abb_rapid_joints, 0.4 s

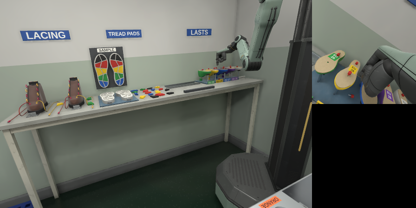R joints 79 17 108 33 -83 -28, 333 -534 985, 26 -10 -96, 73 -63 26, 0, tips 27 53 96, 23 58 149, 8 52 90, -13 49 80. Torso joints 671. Base. Camera 293 1085 1111, 38 -87 -31, -92 -38 -7
MoveAbsJ [78.6,17.1,107.6,33.4,-82.6,-28.0], vmax, fine, tool0;
g_MoveTo 0.0;
Set_thumb [27.3,52.7,96.5];
Set_index [23.2,58.5,149.3];
Set_middle [7.6,52.2,89.7];
Set_ring [-13.2,48.6,80.1];
Set_torso [671.1];
Set_base [0.0,0.0,0.0];

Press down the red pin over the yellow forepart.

MoveAbsJ [75.5,15.7,108.6,33.3,-82.2,-27.6], vmax, fine, tool0;
Set_thumb [27.2,53.3,96.9];
Set_index [23.4,57.7,149.2];
Set_middle [7.6,52.0,89.8];
Set_ring [-13.2,48.3,80.2];
